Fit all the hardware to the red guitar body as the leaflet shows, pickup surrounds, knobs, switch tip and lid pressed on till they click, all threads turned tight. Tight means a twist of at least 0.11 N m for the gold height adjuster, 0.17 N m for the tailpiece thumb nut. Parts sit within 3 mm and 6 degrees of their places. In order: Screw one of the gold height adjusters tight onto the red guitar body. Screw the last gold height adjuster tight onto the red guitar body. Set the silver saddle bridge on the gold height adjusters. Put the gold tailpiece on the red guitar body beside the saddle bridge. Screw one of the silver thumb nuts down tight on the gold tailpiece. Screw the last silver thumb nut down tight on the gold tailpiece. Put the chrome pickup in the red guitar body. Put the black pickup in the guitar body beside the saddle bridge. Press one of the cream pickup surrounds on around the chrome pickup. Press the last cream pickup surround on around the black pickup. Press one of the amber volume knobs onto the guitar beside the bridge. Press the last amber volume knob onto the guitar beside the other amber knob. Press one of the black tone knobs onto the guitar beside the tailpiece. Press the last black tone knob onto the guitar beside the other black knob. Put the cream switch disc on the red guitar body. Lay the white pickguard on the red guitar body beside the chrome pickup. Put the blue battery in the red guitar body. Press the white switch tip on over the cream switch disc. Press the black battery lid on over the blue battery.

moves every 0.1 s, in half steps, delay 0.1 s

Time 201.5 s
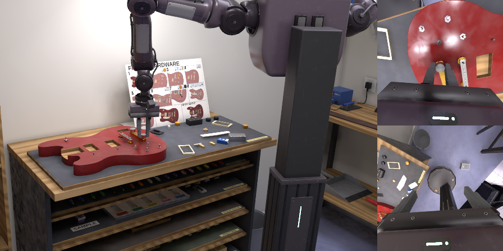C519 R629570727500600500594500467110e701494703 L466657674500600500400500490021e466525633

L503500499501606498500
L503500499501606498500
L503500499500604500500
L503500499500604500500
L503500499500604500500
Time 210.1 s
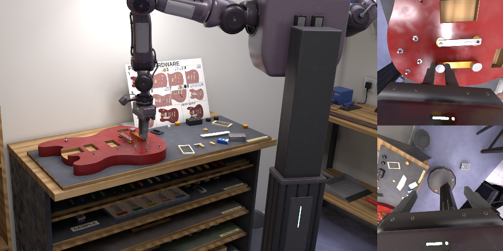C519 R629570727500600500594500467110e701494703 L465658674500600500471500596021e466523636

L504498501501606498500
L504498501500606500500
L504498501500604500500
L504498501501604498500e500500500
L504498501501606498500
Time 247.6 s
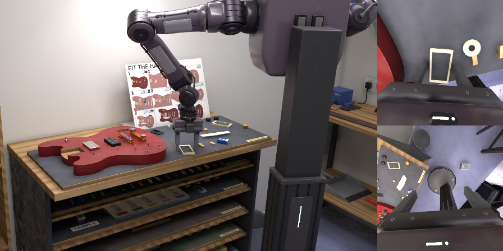C519 R629570727500600500594500467110e701493703 L508672680500600500597500524059e465548648

L501498498500500500460
L502498497500500500460
L501498498502500501490
L501498498502500501490
L503500499500500500490
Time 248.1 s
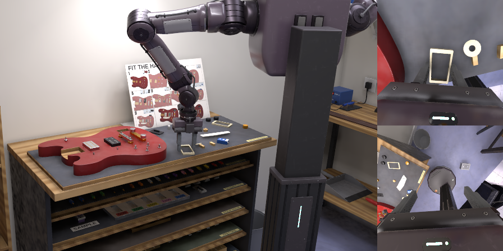C519 R629570727500600500594500467110e701493703 L508672680500600500597500524047e465548647

L501500498
L501498498
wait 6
L501500498
hold
hold
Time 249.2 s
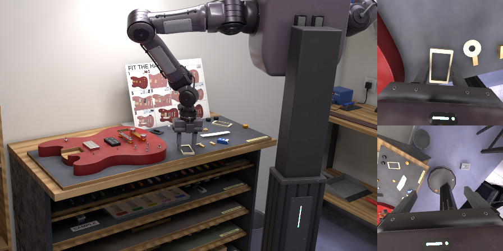C519 R629570727500600500594500467110e701493703 L508672680500600500597500524047e465548648

hold
L501482498
L499462497
L493434496500498500500
L485414494501496498500
L452418482500492500500e517454400
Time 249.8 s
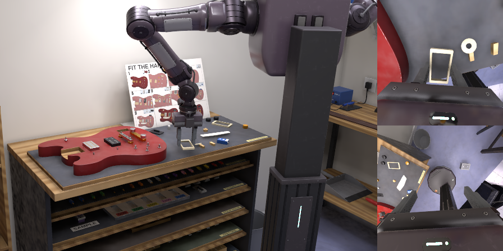C519 R629570727500600500594500467110e701493703 L506661680500600500597500525047e465541637

L418434471500488500500
L398460465500486500500
L386484461499486502500
L382496464500484500500e525488449
L381498465500484500500
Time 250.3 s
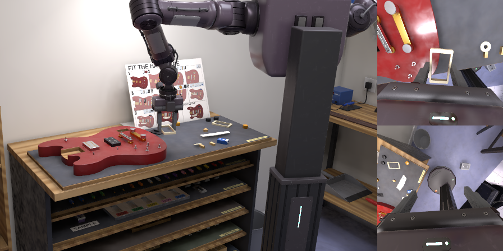C519 R629570727500600500594500467110e701493703 L481649671500600500593500536047e473533613

L382500464499484502500
L383500459499484502500
L384498460500486500500e501502498
L383496462500486500500e496508507
L385496463501484503500e489510519
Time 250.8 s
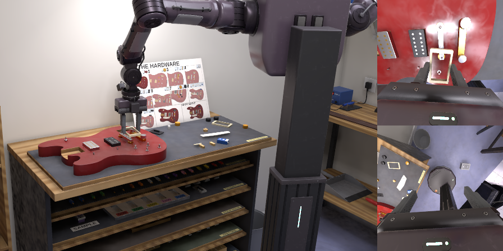C519 R629570727500600500594500467110e701494703 L448650661501600500587499549047e474532611

L387500464501484503500e484508528
L399512468499488502500e478518543
L414524473499492502500
L447532481
L478530490
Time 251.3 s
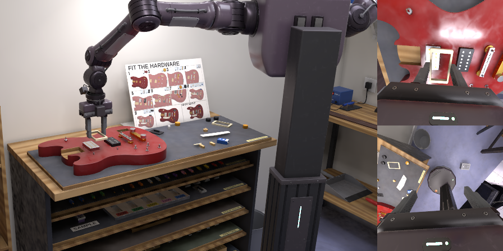C519 R629570727500600500594500467110e701494703 L420654653501600500581500559047e468536622

L496516495
hold
hold
L503498499500498500500
hold
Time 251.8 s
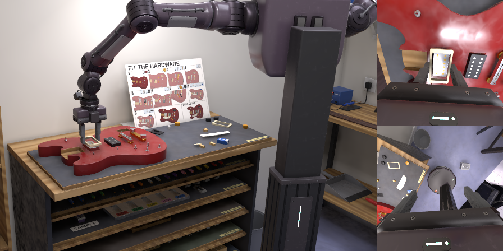C519 R629570727500600500594500467110e701494703 L419657652500600500581500559047e468537624

hold
hold
L504500498
L506502499502502501500
L506506499
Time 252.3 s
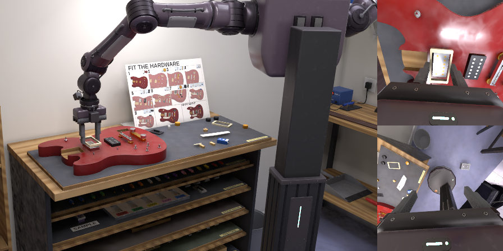C519 R629570727500600500594500467110e701494703 L419657653500600500580500559047e468537624

L502508497
L501508498
L501508498
L503508499
L503508499
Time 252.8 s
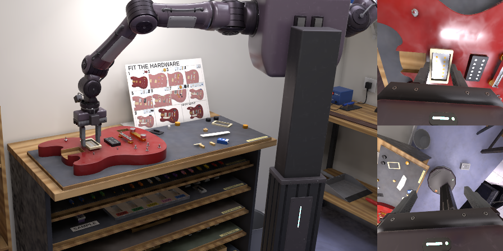C519 R629570727500600500594500467110e701494703 L419660653500600500581500559047e467538626

L501508498
L501506498500500500500
L503498499
hold
hold
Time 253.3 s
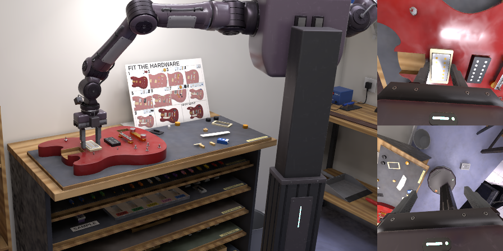C519 R629570727500600500594500467110e701494703 L419661653500600500581500559047e467538627

hold
hold
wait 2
L503504499
L503508499
L503512499
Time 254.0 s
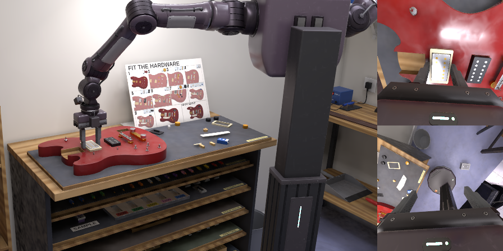C519 R629570727500600500594500467110e701494703 L419661653500600500581500559047e467538627

L503516499
L503518499
hold
L503510499
L503506499
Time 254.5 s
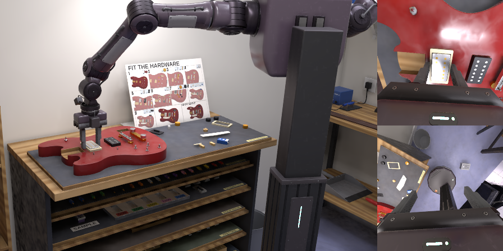C519 R630570727499600500594501467110e701494703 L419662652500600500581500559047e467539628

L503500499
L503496499
hold
hold
hold
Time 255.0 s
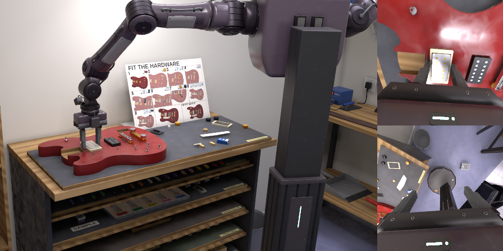C519 R629570727500600500594500467110e701494703 L419662652500600500581500559047e467538627

hold
L502496501500500500510
L502496501500500500508
hold
hold
L502498497
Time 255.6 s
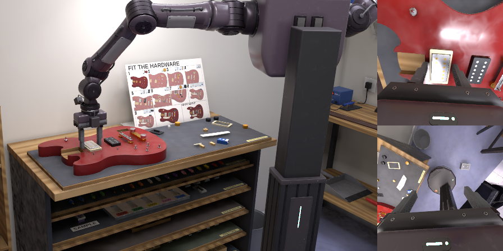C519 R629570727500600500594500467110e701494703 L419661653500600500581500559057e467538627

hold
hold
hold
hold
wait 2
L503480499
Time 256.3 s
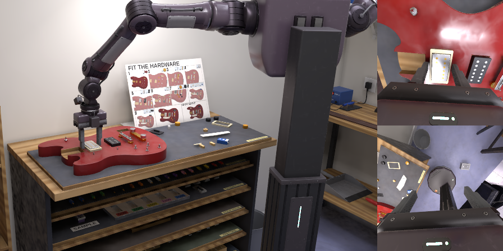C519 R629570727500600500594500467110e701494703 L419661653500600500581500559055e467538627

L506464502500500500506
L525452517
L551450539500498500500
L572466558500496500500
L587488571500492500500
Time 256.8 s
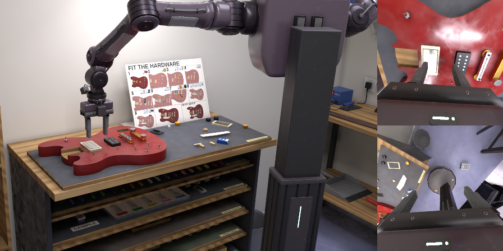C519 R629570727500600500594500467110e701494703 L428651661500600500580500560061e470535619

L593498577501490498500e496510509
L593500577501490498500e493514517
L591498576500490500500e489514527
L592498574500490500500
L594498576500490500500
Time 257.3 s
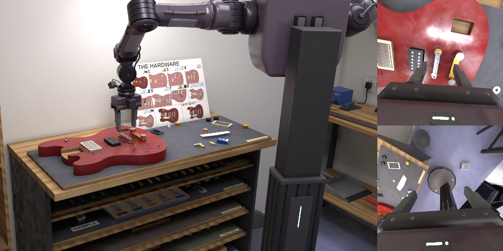C519 R629570727500600500594500467110e701494703 L453651683500600500574500568061e468537624

L594498576500490500500
L593498577500490500500
L593498577501490498500
L594500576501490498500
L594500576500490500500
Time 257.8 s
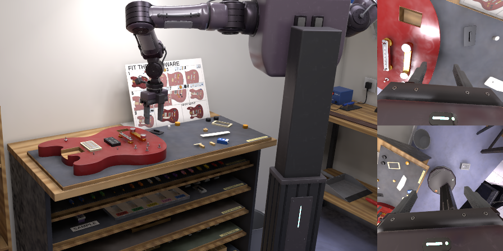C519 R629570727500600500594500467110e701494703 L479651704500600500567500575061e464542643

L591498576500490500500
L591496576500490500500e510514606
L593498577500490500500
L593498577500490500500
L592498574500490500500
